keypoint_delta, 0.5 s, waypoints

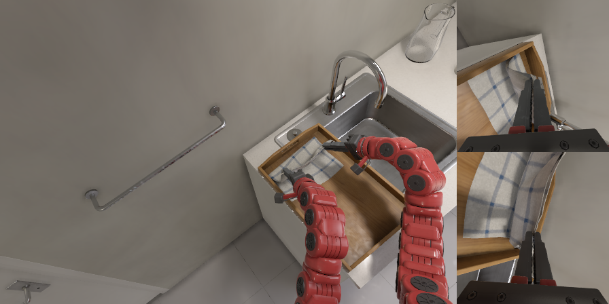R 173 896 511, -64 61 47, -49 -79 37, 2. L 24 889 421, -28 66 70, -23 -75 62, 3. Camera 1924, -17 85 50, 98 20 0

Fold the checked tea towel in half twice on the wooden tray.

R456465544489469525496474519 L446472552506477517501473526
